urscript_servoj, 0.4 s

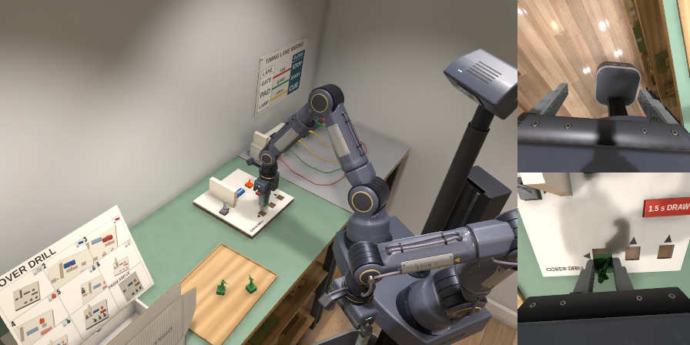R joints 59 26 -2 106 -17 31 11, 250 -544 81, 0 0 -100, -85 -52 0, 27. L joints -15 13 0 102 -20 71 23, 408 179 321, 0 0 -100, 0 -100 0, 110. Torso joints 580. Base. Camera 941 639 1236, -39 -70 -60, -90 42 10
servoj([1.0224, 0.4590, -0.0400, 1.8492, -0.2900, 0.5472, 0.1926]) # right
rq_move(192) # right
servoj([-0.2651, 0.2332, -0.0015, 1.7872, -0.3566, 1.2377, 0.4013]) # left
rq_move(0) # left
set_torso([0.580])
set_base([0.000, 0.000, 0.0000])

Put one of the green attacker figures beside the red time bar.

servoj([1.1830, 0.4716, -0.0212, 1.8444, -0.2341, 0.5100, 0.0375]) # right
rq_move(254) # right
servoj([-0.2650, 0.2347, -0.0017, 1.7860, -0.3571, 1.2374, 0.4012]) # left
set_base([0.000, 0.000, 0.0001])
